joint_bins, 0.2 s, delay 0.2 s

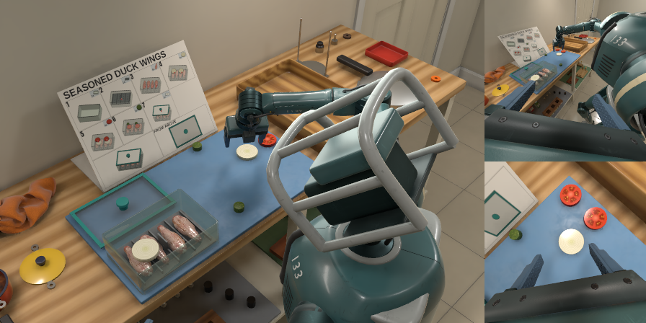R joints 74 78 -80 100 -119 81 80, 465 -508 948, 24 -35 -91, -82 -57 0, 88. L joints -13 59 59 137 -38 85 -43, 236 238 1191, 19 -90 -39, -97 -10 -24, 110. Torso joints 405. Base. Camera -9 576 1921, 30 -68 -66, -91 -41 0

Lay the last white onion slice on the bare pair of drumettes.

128 129 128 128 128 128 128 204 128 128 128 128 128 128 128 255 128 128 128 128
